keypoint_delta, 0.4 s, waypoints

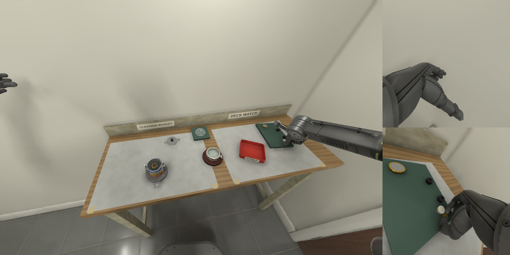R 487 508 412, 0 100 0, 85 0 53, 3, tips 14 27 90, 16 47 92, 6 37 57, -8 35 51, -18 34 46. L -515 152 348, 55 22 81, 83 -3 -56, 81, tips 13 10 103, 18 -89 104, 3 -90 105, -11 -90 102, -24 -88 86. Base. Camera 519, 0 69 72, 100 0 0

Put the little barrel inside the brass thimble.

R481434491512501513503499510t500502499i501497498m500500500r500500500l500500500 L500500500500500501500500501 B500500500
